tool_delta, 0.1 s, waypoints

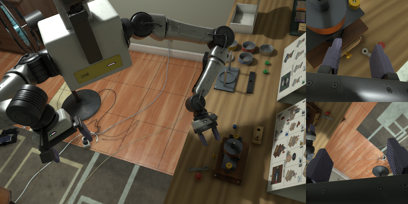R -311 614 361, 25 96 -9, -87 18 -45, 94. L 110 1040 586, 31 57 -76, -93 0 -38, 50. Camera 1202, -11 78 62, 99 14 0

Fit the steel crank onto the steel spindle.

R500500500500500500500 L480515521508503494500
